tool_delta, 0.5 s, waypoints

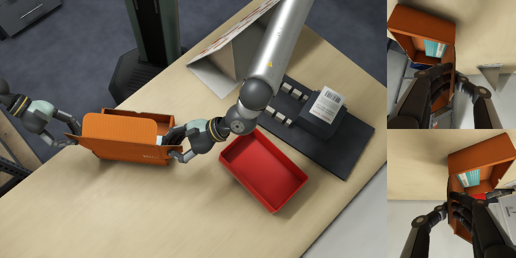R -341 851 294, 69 65 -32, 42 0 91, 0, tips 0 -9 144, 23 5 146, 0 6 147, -23 7 147. L -66 848 260, -75 65 -11, 15 0 -99, 0, tips 0 9 144, 23 -6 146, 0 -6 146, -23 -7 146. Base. Camera 1838, 0 94 35, 100 1 0

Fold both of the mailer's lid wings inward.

R498513502532500528500t500519489i500490495m500489495r500487494 L499487501467500473500t500481489i500510495m500509496r500511495 B500500500
